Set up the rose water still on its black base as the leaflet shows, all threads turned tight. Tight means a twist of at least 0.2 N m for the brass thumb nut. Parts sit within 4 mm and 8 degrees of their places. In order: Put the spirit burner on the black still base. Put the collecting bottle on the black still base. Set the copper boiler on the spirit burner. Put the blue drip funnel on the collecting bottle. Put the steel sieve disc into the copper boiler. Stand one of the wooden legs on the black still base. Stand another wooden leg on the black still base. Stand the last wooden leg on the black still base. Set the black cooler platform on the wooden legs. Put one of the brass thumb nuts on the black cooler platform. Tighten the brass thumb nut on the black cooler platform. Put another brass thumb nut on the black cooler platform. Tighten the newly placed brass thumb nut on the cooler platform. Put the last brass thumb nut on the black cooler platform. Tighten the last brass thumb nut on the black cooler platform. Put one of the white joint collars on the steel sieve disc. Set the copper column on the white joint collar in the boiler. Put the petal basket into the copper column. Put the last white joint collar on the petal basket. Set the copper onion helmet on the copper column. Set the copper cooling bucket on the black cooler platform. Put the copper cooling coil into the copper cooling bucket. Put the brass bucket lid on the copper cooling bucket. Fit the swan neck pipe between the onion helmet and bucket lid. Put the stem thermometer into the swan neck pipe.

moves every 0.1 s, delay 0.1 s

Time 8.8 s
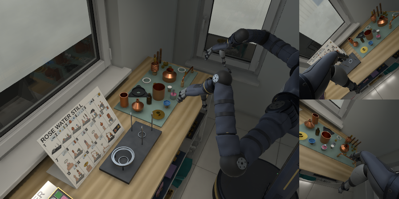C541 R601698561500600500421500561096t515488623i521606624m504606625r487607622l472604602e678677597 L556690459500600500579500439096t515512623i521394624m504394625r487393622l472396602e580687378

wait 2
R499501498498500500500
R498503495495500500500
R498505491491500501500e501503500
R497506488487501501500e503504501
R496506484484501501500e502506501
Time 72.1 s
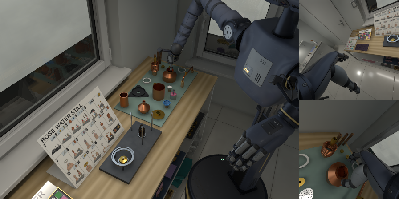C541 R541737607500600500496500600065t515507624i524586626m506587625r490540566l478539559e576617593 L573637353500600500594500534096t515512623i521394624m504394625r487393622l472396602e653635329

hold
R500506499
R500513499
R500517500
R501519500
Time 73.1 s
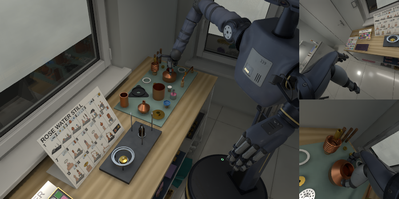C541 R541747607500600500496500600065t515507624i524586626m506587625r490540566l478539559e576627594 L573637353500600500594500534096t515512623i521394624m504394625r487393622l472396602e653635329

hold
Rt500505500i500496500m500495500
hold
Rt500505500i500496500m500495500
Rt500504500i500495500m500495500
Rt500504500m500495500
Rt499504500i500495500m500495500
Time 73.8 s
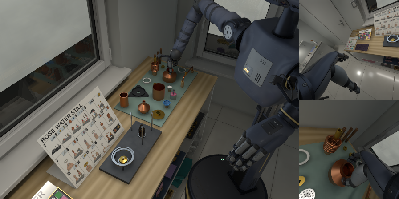C541 R541746607500600500496500600053t516513624i524581626m506580625r490540566l478539559e576627594 L573637353500600500594500534096t515512623i521394624m504394625r487393622l472396602e653635329

Rt499504500i500495500m500495500
Rt500499500i500494500m500499500
Rt500506499i499497499m500497499
Rt501521496i499491498m500491497r500501498l501500498
Rt503534492i498485497m500485495r500500497
Rt503536490i498483496m499483494r500500497l501500497
R500495501t503536489i498481495m499482494r500500497
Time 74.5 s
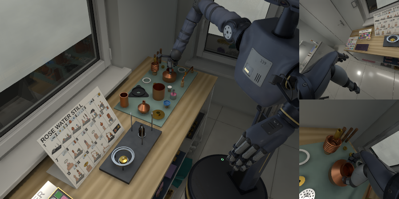C541 R541747607500600500496500600044t515517624i524576625m506575625r490540563l479539558e576627594 L573637353500600500594500534096t515512623i521394624m504394625r487393622l472396602e653635329

R500488501m500481494r500500497l501500498
R500483500r500500497l500500498
R500481499i498481496r500500497l500500498
R500485500
R500492500r500501498l500501498
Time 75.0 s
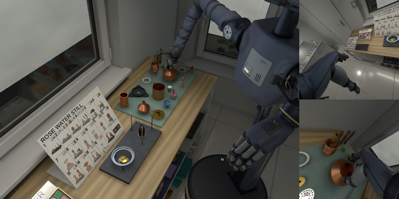C541 R541740607500600500496500600043t515517624i525575625m507575625r490540559l479539554e576620594 L573637353500600500594500534096t515512623i521394624m504394625r487393622l472396602e653635329

hold
hold
Rr499501499l500501499
hold
hold
Rt504536489r500501499l500501499e507503503
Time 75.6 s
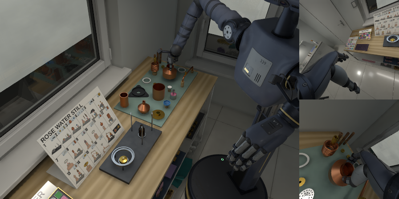C541 R541739607500600500496500600043t515517624i525575625m507575625r490541557l478541552e576620594 L573637353500600500594500534096t515512623i521394624m504394625r487393622l472396602e653635329

hold
Re505504502
hold
Re507504503
hold
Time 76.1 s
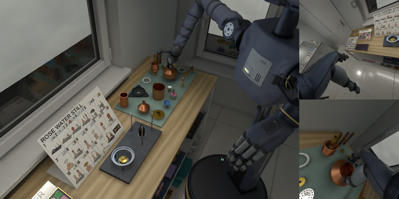C541 R541739607500600500496500600043t516517624i525575625m507575625r490542556l478542551e578621595 L573637353500600500594500534096t515512623i521394624m504394625r487393622l472396602e653635329

Re505504502
hold
Re507505503
hold
Re507504503
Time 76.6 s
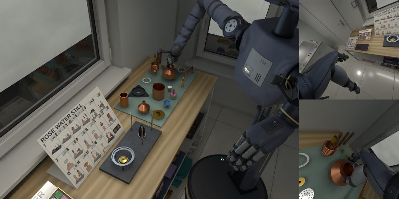C541 R541739607500600500496500600043t516517624i525575625m507575625r490542556l478542551e582623596 L572637353500600500594500534096t515512623i521394624m504394625r487393622l472396602e653635329

hold
Re506503502
Re507505502 Le502499500
Re507506503
Re507505503
